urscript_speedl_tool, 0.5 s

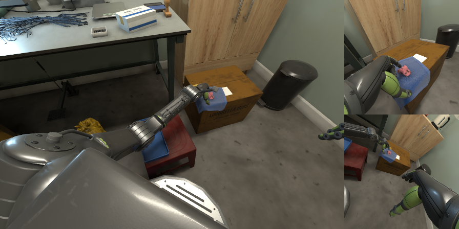R 372 296 96, -1 100 0, 6 0 100, 96, tips 15 -12 123, 21 106 124, 4 106 125, -13 107 122, -28 104 102. L 212 576 560, 51 85 10, -14 20 -97, 52, tips 15 -1 124, 15 -93 125, 6 -43 75, -10 -40 67, -21 -39 60. Camera 982, 0 80 60, 100 0 0

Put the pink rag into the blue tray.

speedl(in_tool([0.000, 0.000, 0.000, 0.00, 0.00, 0.00]), a=5) # right
rq_move(0) # right
set_thumb([0.000, 0.000, 0.000]) # right
set_index([0.000, 0.000, 0.000]) # right
set_middle([0.000, 0.000, 0.000]) # right
set_ring([0.000, 0.000, 0.000]) # right
set_little([0.000, 0.000, 0.000]) # right
speedl(in_tool([0.032, -0.072, 0.021, 0.15, 0.38, -0.47]), a=5) # left
rq_move(117) # left
set_thumb([0.000, 0.000, 0.000]) # left
set_index([0.000, 0.000, 0.000]) # left
set_middle([0.000, 0.000, 0.000]) # left
set_ring([0.000, 0.000, 0.000]) # left
set_little([0.000, 0.000, 0.000]) # left
